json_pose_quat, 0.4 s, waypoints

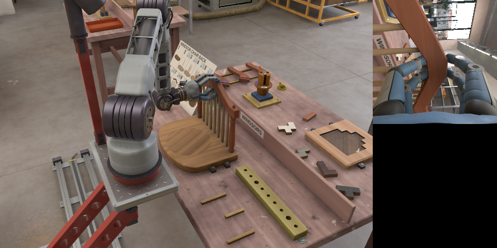R 650 321 301, 100 0 2, -2 -2 100, 33, tips 18 -20 145, 18 28 146, -18 29 146, -18 -20 145. Base. Camera -4 -823 1012, 34 75 -57, 91 -42 -2
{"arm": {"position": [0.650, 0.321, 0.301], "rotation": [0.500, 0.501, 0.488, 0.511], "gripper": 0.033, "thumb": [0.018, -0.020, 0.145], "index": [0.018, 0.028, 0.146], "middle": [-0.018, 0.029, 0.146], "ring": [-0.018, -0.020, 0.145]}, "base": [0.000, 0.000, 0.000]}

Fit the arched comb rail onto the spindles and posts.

{"arm": {"position": [0.649, 0.321, 0.302], "rotation": [0.498, 0.502, 0.495, 0.505], "gripper": 0.035, "thumb": [0.018, -0.022, 0.145], "index": [0.018, 0.030, 0.147], "middle": [-0.018, 0.030, 0.147], "ring": [-0.018, -0.021, 0.146]}}
